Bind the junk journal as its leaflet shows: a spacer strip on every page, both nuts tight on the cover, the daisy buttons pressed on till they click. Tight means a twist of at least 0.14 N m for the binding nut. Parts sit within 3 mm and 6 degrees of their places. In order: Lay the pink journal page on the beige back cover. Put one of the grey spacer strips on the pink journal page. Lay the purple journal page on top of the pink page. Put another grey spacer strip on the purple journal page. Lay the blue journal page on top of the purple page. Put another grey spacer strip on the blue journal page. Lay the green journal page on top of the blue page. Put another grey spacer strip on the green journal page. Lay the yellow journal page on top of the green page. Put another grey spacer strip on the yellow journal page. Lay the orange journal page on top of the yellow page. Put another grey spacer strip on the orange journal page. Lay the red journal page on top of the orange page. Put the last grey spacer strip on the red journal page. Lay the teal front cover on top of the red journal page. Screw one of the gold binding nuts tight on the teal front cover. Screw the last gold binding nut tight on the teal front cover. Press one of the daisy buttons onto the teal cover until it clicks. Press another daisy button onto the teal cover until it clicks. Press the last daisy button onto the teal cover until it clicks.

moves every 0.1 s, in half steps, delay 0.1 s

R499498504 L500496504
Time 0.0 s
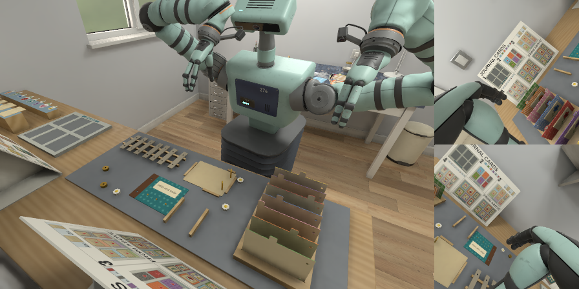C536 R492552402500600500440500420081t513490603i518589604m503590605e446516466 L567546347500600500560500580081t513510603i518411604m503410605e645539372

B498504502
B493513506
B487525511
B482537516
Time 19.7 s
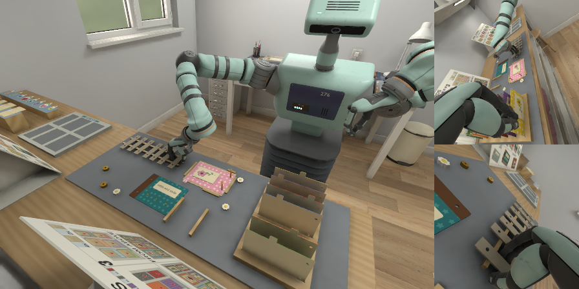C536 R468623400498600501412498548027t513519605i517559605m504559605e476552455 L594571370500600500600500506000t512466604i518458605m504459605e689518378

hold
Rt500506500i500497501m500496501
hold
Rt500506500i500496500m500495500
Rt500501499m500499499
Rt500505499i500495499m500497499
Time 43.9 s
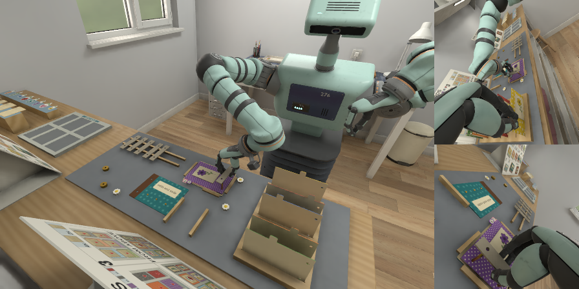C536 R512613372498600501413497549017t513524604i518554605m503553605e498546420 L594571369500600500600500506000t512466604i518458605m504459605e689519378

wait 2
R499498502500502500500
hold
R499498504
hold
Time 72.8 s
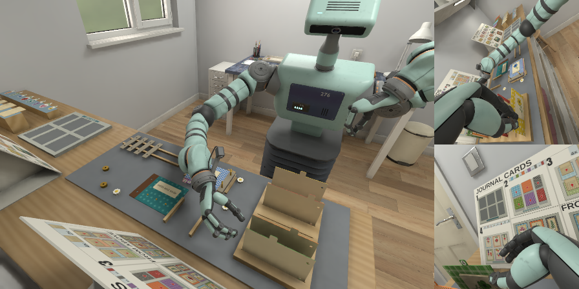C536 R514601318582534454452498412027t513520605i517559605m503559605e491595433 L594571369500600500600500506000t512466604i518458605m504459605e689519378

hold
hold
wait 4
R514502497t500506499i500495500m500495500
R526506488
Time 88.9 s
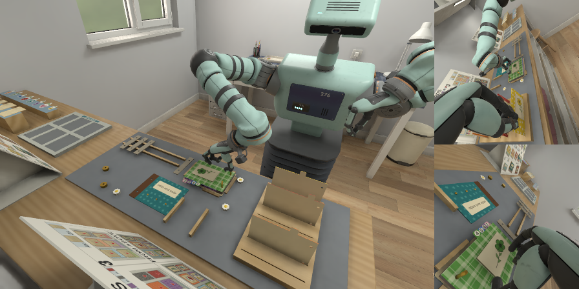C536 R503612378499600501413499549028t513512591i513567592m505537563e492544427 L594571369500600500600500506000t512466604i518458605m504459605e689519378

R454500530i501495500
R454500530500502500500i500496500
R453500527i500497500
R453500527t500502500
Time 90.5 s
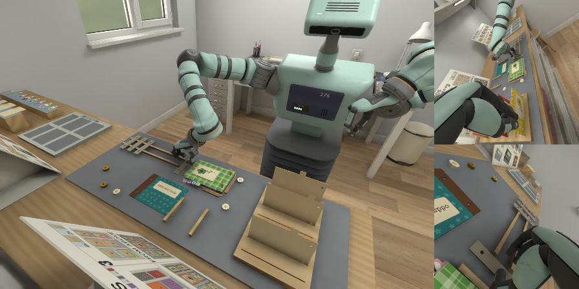C536 R474622395500600500413500550015t514520590i514559591m505537563e478549450 L594571369500600500600500506000t512466604i518458605m504459605e690519378

hold
hold
R500496500500492500500
R499496497501480498500
R498498495501464498500
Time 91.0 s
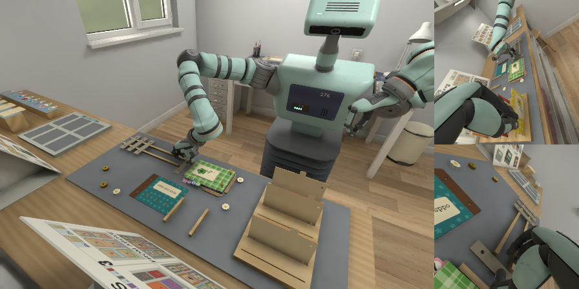C536 R474622395500600500412500548015t514520590i514559591m505537563e478549450 L594571369500600500600500506000t512466604i518458605m504459605e689519378

R495498492501452496500
R493498491500442496500
R493498489500436496500
R493498489500436496500
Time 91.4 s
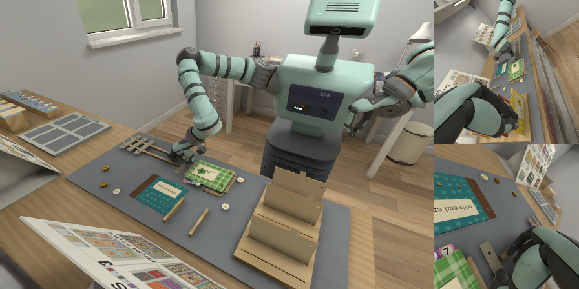C536 R473623393502600501401502515015t514520590i514559591m505537563e477549455 L594571369500600500600500506000t512466604i518458605m504459605e690519378

R492496488500436496500
R492496488500436496500
R493498489502436494500
R493498489502436494500
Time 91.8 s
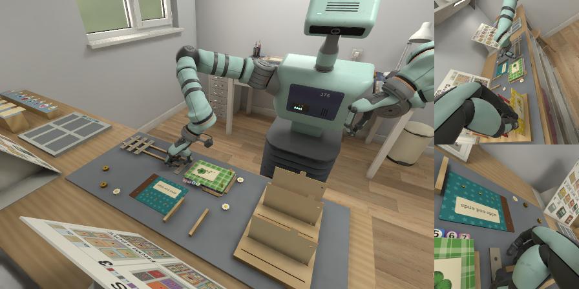C536 R471623390504600504404505473015t514520590i514559591m505537563e475549464 L594571369500600500600500506000t512466604i518458605m504459605e689519378

R493498489500436496500
R493498489498438495500
R493498491500444496500
R496496494500460496500
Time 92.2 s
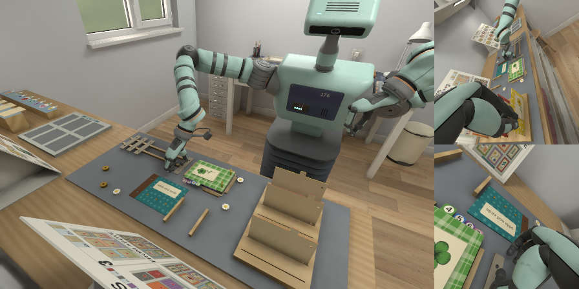C536 R469623387505600508432509427015t514520590i514559591m505537563e475550471 L594571369500600500600500506000t512466604i518458605m504459605e689519378

R497496497499476497500
R499496497498488499500
hold
hold
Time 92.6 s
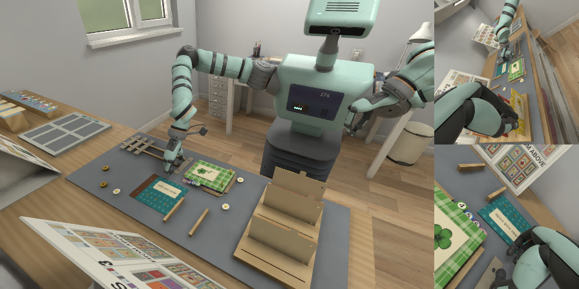C536 R468623386505600509450510414015t514520590i514559591m505537563e474551473 L594571369500600500600500506000t512466604i518458605m504459605e689519378

R504504501501500498500
R506512502
R506514502
R507514505
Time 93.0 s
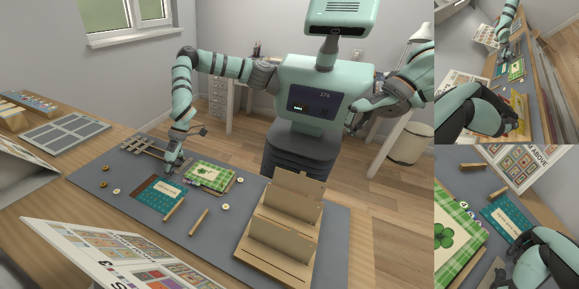C536 R469625386506599509450511414015t514520590i514559591m505537563e474551472 L594571369500600500600500506000t512466604i518458605m504459605e689519378

R508508512
R512500519
R514496525
R517496528
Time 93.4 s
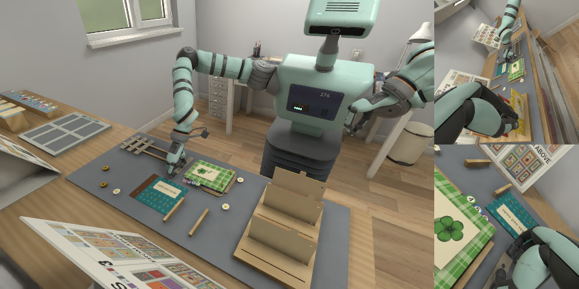C536 R470627388506599509450510414015t514520590i514559591m505537563e474552474 L594571369500600500600500506000t512466604i518458605m504459605e689519378

R517496528
R518496526
R517496528
R517498528
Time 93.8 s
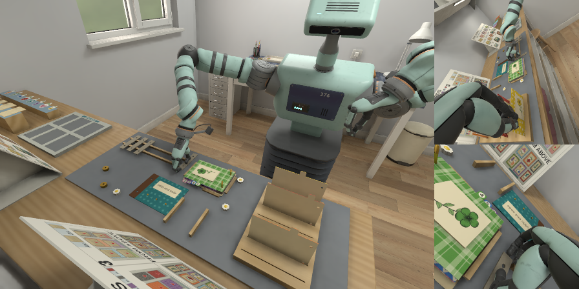C536 R474627394506599509450510414015t514520590i514559591m505537563e475551479 L594571369500600500600500506000t512466604i518458605m504459605e689519378

R516498525
R512494519
R507486509
R502476501500504500500
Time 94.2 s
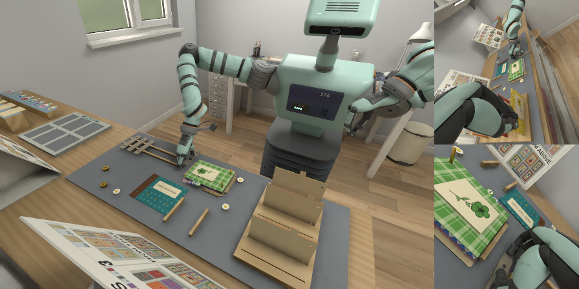C536 R477627399505599509450510414015t514520590i514559591m505537563e475550483 L594571369500600500600500506000t512466604i518458605m504459605e689519378

R501476503502522501500
R505482508501542503500
R508490512499556504500e498496476
R510494514498564506500e498494465
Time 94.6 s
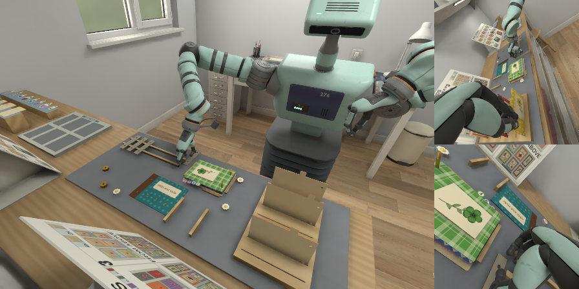C536 R477623400506599508437510423015t514520590i514559591m505537563e475549483 L594571369500600500600500506000t512466604i518458605m504459605e689519378

R510496514500568506500
R510496514500570506500
R510496512500570506500
R510496514500570506500
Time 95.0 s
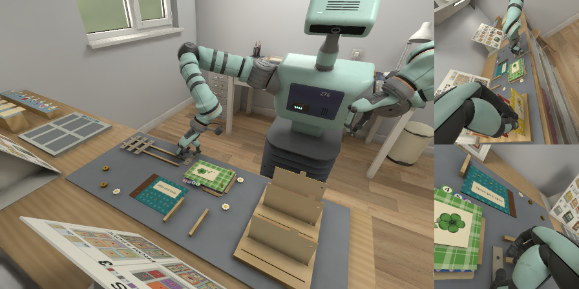C536 R479622403506600504407507464015t514520590i514559591m505537563e475549476 L594571369500600500600500506000t512466604i518458605m504459605e689519378

R511498515500568504500
R511498515502568505500
R510496514502566505500
R508496512500560504500
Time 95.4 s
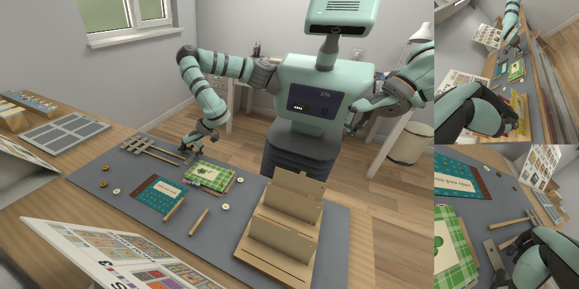C536 R481622406503600501401503515015t514520590i514559591m505537563e475549465 L594571369500600500600500506000t512466604i518458605m504459605e689519378

R507496509500546504500
R506498507501530503500
hold
R501498503500504500500
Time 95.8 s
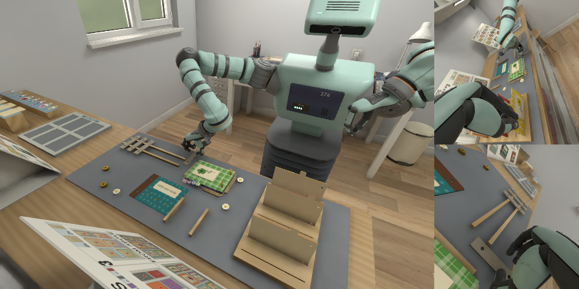C536 R482622407501600500413501549015t514520590i514559591m505537563e476550459 L594571369500600500600500506000t512466604i518458605m504459605e689519378

hold
hold
hold
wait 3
R496508500499496502500
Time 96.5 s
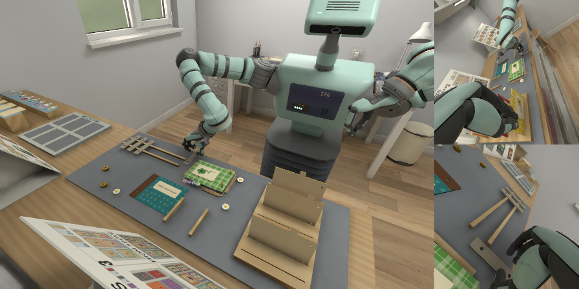C536 R482622407501600500414501551015t514520590i514559591m505537563e476550459 L594571369500600500600500506000t512466604i518458605m504459605e689519378

R494518500499494502500
R496520500
R497518501
R499508502
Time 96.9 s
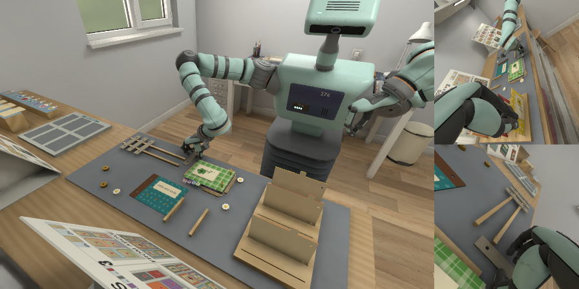C536 R481626407500600500412500548015t514520590i514559591m505537563e476552458 L594571369500600500600500506000t512466604i518458605m504459605e689519378

R501500503
hold
hold
R502496501500498500500t500502500i500498500
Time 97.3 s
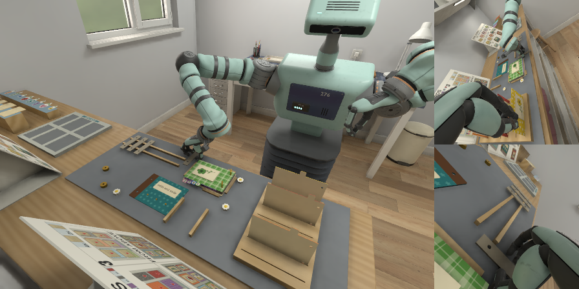C536 R481627407500600500412500548015t514520590i514559591m505537563e476553458 L594571369500600500600500506000t512466604i518458605m504459605e689519378

Rt501508500i501492500
Rt500503500i500499500
Rt500503499i500498499m500500498
Rt500501500i500497500m500500499
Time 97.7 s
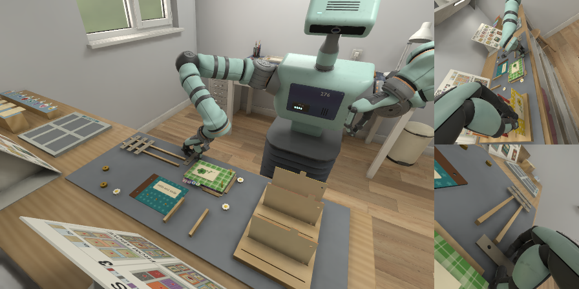C536 R481627407500600500412500547009t514525590i515555591m505537563e476553458 L594571369500600500600500506000t512466604i518458605m504459605e689519378

hold
Rt500502501i500496501m500500501
Rt500500499i500500499
Rt500503498i500498498m500500498
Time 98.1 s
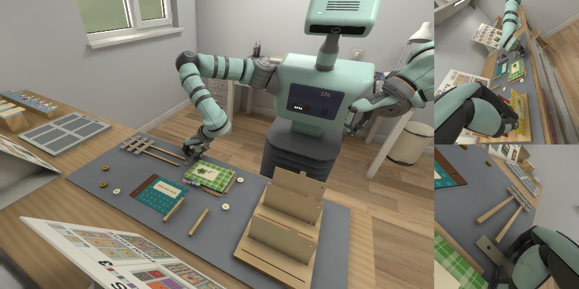C536 R481627407500600500412500547008t514525591i515553592m505537562e476553458 L594571369500600500600500506000t512466604i518458605m504459605e689519378

hold
R501494503t501504499i501496499m500500497
R501476503m500500497
R503454499
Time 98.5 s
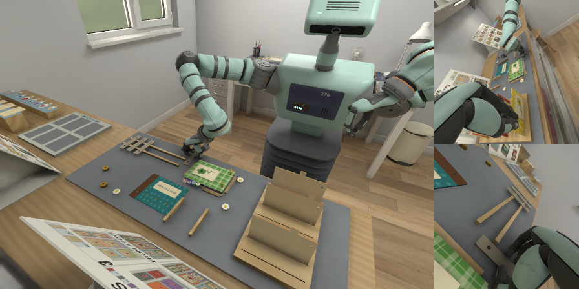C536 R481626407500600500412500547008t514525590i515553591m505537559e476552458 L594571369500600500600500506000t512466604i518458605m504459605e689519378

R516440485m500500497
R532438465
R552458443
R564480426500502500500t500504498m500500498
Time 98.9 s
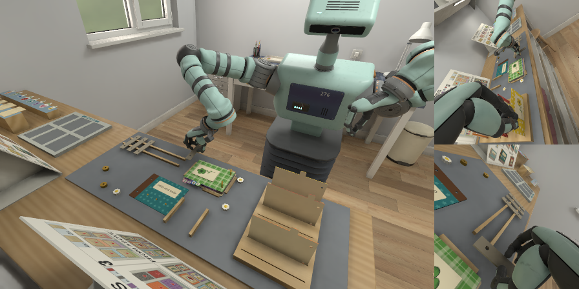C536 R485615402500600500412500547007t515525591i515553592m505537556e477547456 L594571370500600500600500506000t512466604i518458605m504459605e689519378

R568490421
R571490420
R572490423
R570494428
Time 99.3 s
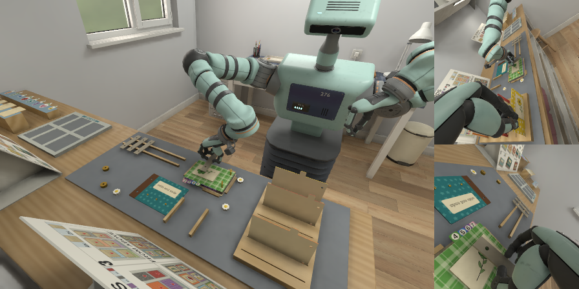C536 R500613384500600501412500548007t515525591i515553592m505537555e486546436 L594571369500600500600500506000t512466604i518458605m504459605e689519378

R558502447
R544510469e538506457
R521510489
hold
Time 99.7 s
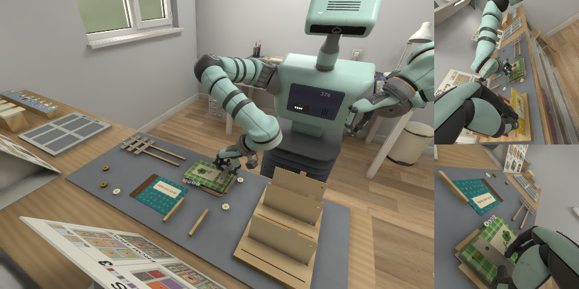C536 R512614373500600501412500548007t515525591i515553592m505537555e496547422 L594571369500600500600500506000t512466604i518458605m504459605e689519378

R499498502
hold
hold
R500500504494500504500
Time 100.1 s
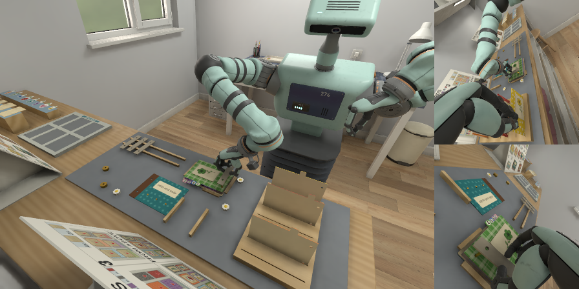C536 R512615373500600500412500548008t515525591i515553592m505537555e497547421 L594571369500600500600500506000t512466604i518458605m504459605e689518378

R500502504489502507500
R499502504487502506500
R499502504487502506500
R499502504
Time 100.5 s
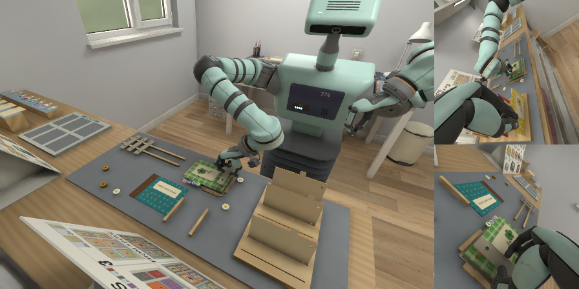C536 R512615373496600494413500549008t515525591i515553592m505537555e496548422 L594571369500600500600500506000t512466604i518458605m504459605e689518378

R499504504497500501500
R501506503
R501508503
R499506502
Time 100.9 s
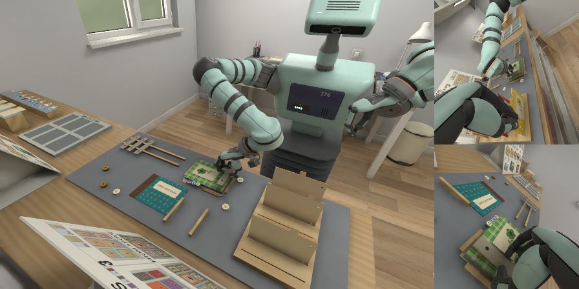C536 R512617373495599490413500549008t515525591i515553592m505537555e495549422 L594571369500600500600500506000t512466604i518458605m504459605e689518378

hold
hold
hold
R501502503
R501508503
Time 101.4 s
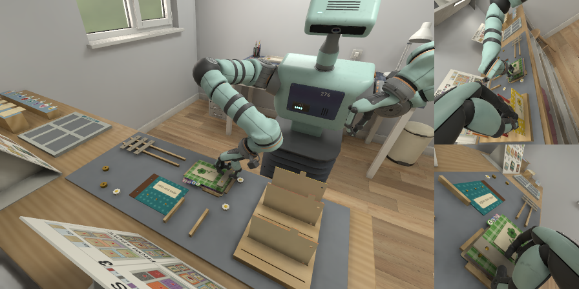C536 R512618373495599490413500549008t515525591i515553592m505537555e495550422 L594571369500600500600500506000t512466604i518458605m504459605e689518378

R501512503
R499512502
R499512502
R499510502
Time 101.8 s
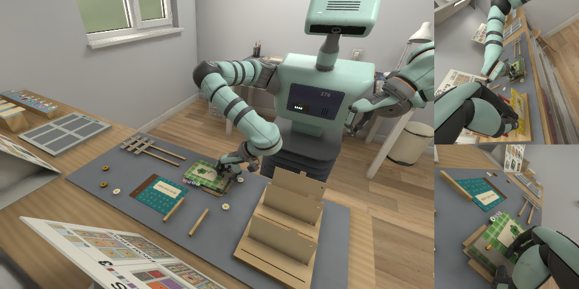C536 R512621373495599490413500549008t515525591i515553592m505537555e495551422 L594571369500600500600500506000t512466604i518458605m504459605e689518378

R501504503
hold
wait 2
R499498502t500502499i500498499
Rt500500501i500499500
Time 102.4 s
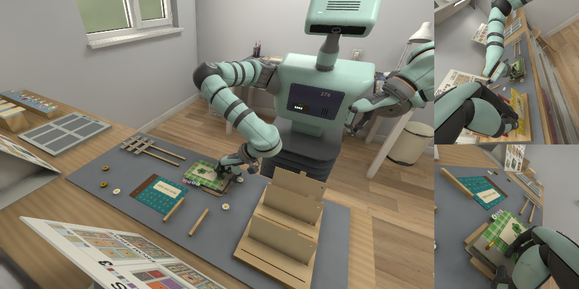C536 R512623373495599490413500549008t515525591i515553592m505537555e495553421 L594571369500600500600500506000t512466604i518458605m504459605e689518378

Rt500499500i500501500
Rt500498500i500502500
Rt500497500i500503500
Rt499493501i499507500m500500503
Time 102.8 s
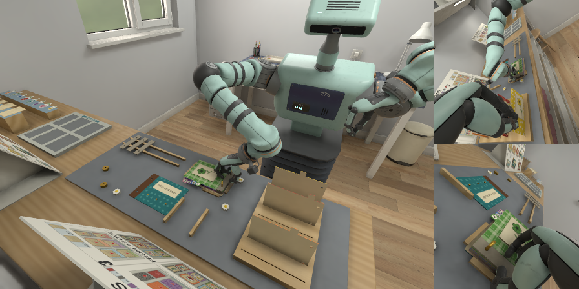C536 R512623373495599490413500549009t515524591i515554592m505537555e495553421 L594571369500600500600500506000t512466604i518458605m504459605e689518378

Rt499495501m500500505
Rt499497500m500500505
Rt500499499m500500505
hold
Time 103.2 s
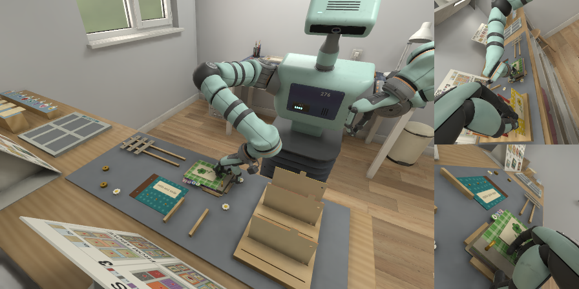C536 R512623373495599490413500549017t514519591i514560592m505537559e495553421 L594571369500600500600500506000t512466604i518458605m504459605e689518378

R499490502
R499480502503500499500m500500501
R499464502508500497500
R499446502511498493500
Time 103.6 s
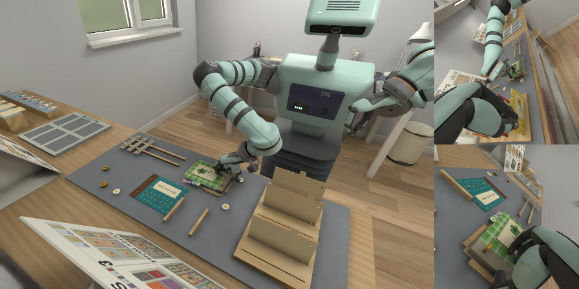C536 R512620373495600492413500549018t514518590i514561592m505537562e495551421 L594571369500600500600500506000t512466604i518458605m504459605e689518378

R499444502511498493500
R500456500508500497500
R502474501505500498500
R501488503
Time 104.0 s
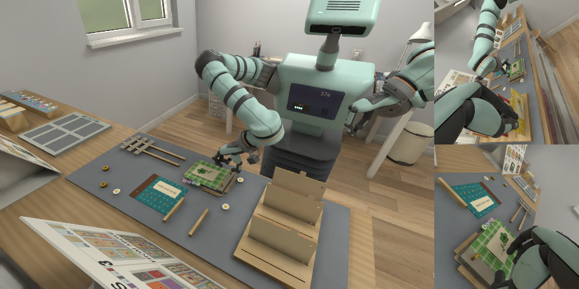C536 R512610373499600499413500549018t514518590i514561592m505536562e497544422 L594571369500600500600500506000t512466604i518458605m504459605e689518378

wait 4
R499498502
hold
R499498504
hold
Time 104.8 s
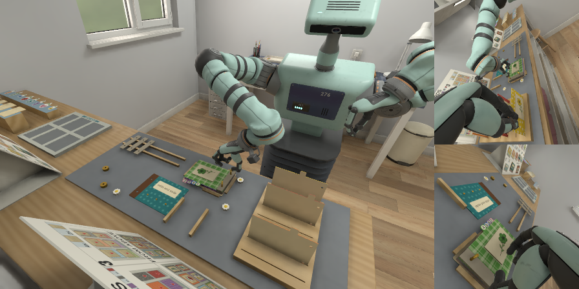C536 R512610373500600499413500548018t514518590i514561592m505536562e497543422 L594571369500600500600500506000t512466604i518458605m504459605e689518378

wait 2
Rt500499501i499501501m500500501
Rt500495507i499507508m499501510
Rt500485513i501518513m499508527
Rt499476512i503523511m498532540
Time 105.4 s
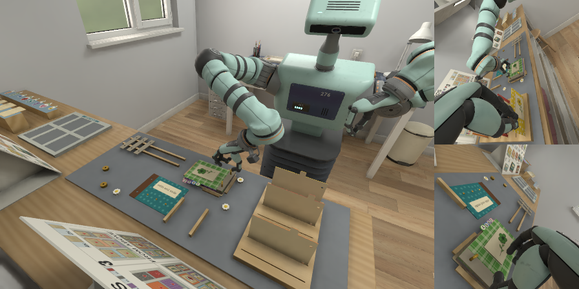C536 R512610373500600499413500548023t514516594i513565597m505536568e497543423 L594571369500600500600500506000t512466604i518458605m504459605e689518378

Rt500477506i504518505m499550532
Rt499485501i502510500m499546517
Rt499493499i502504499m500527503
Rm500510499
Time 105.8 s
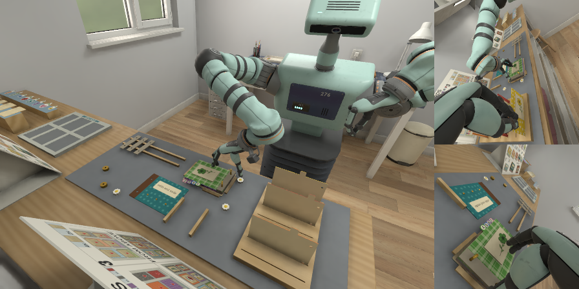C536 R512610373500600499413500548081t513491604i516588605m503584606e497543423 L594571369500600500600500506000t512466604i518458605m504459605e689518378

hold
R501494503497496497500t500506501i501495500m500495499
R503492503492490493500t500511501i500490500m500489500
R504488506487486489500t500512501i500491500m500488500
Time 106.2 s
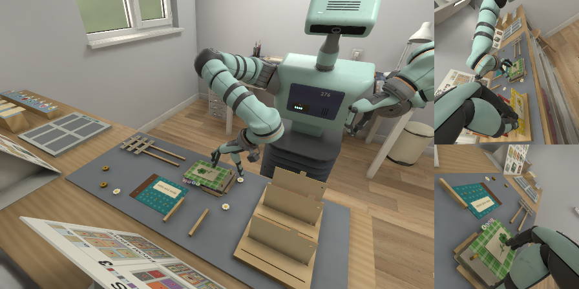C536 R512609373501600498411502546079t513493604i518583606m503586605e497543423 L594571369500600500600500506000t512466604i518458605m504459605e689518378

R506486507482480485500t500512500m500487500
R508484507479478481500t500511500i500493499m500488500e458520544
R508484507479476481500t500512500i500490500m500488500
R507486505479476481500t500512500i500490500m500488500
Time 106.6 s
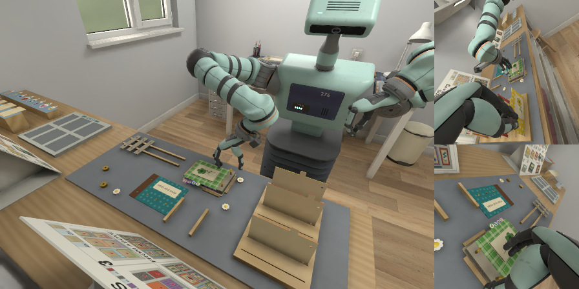C536 R514607374512598487407516534055t513506605i518575606m503572605e489545431 L594571369500600500600500506000t512466604i518458605m504459605e689519378

R509484505478476479500t500511500i500489500m500493500
R509484505478478479500t500503500i500495500m500495500
R507486505479478481500t500503500i500494500m500497500
R507486505479476481500t500502499i500497499m500498500
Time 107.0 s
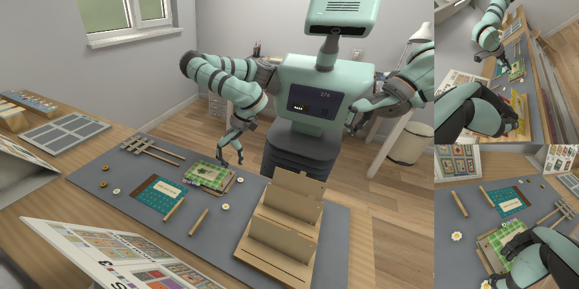C536 R516604374532591474407535510032t513517605i517562606m504561605e482549442 L594571369500600500600500506000t512466604i518458605m504459605e690519378

R509486505479476481500t501511498i500492498m500496499
R511486504477476481500t500501500i500498500m500499500
R512488502477476483500t500506499i500495499m500498499
R512490502476476484500t499496501i500503501m500501501
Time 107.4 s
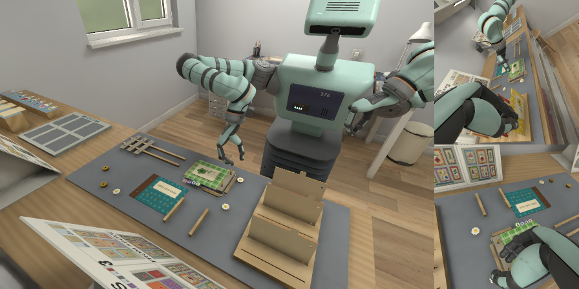C536 R519601374549581467413547486022t513523604i517556605m504558605e477553453 L594571369500600500600500506000t512466604i518458605m504459605e689519378

R515492501475476486500
R519492501472478489500
R522494500471480491500t500498500
R524498498470480495500
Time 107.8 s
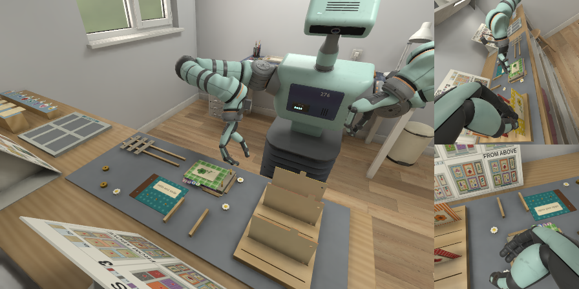C536 R523599374562569462422549462027t512520605i517559605m504559606e474558462 L594571369500600500600500506000t512466604i518458605m504459605e689519378

R526502495468480499500
R527502495468482499500
R527502495468482499500
R527502495467482498500
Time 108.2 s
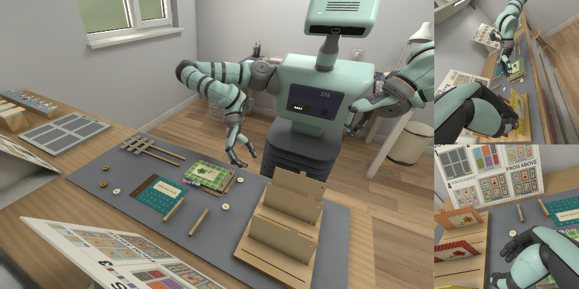C536 R529600372568558456429538440027t512519604i517559605m504559606e473563466 L594571369500600500600500506000t512466604i518458605m504459605e689519378

R527504495466482500500
R529504496468482501500
R530502494468482499500
R528502494468482499500
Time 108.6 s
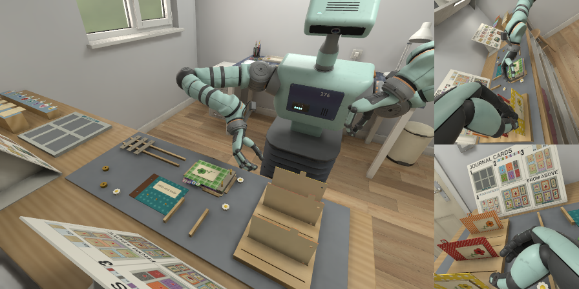C536 R535601371575548454439521424027t512519604i517559605m504559606e473571468 L594571369500600500600500506000t512466604i518458605m504459605e689519378

R528502494466482500500e509576505
R526502495470484499500e514586508
R520502497477488500500e515574506
R513500499483494500500
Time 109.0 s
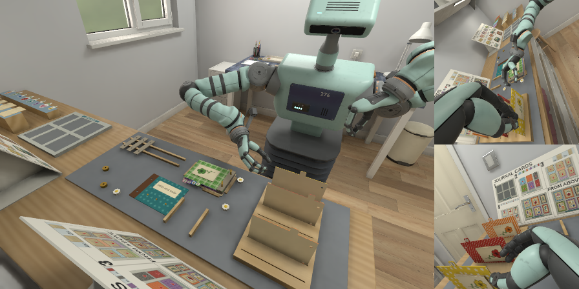C536 R541601369581537454450502414027t512519604i517559605m504559606e474585470 L594571369500600500600500506000t512466604i518458605m504459605e689519378

R507500498492498499500
hold
hold
hold
R513502494t500505500i500495500m500494500e509520488
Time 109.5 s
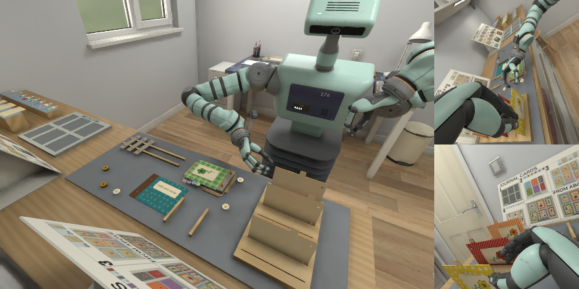C536 R542602369582534454451498413027t512519604i517559605m504559606e476592470 L594571369500600500600500506000t512466604i518458605m504459605e689519378

R524508488501500498500e517540477
R529510485i500494500m500494500e521546474
R527510485503500499500t500504500i500494500m500494500e523544474
R516504491t500504500i500494500m500494500e516532485
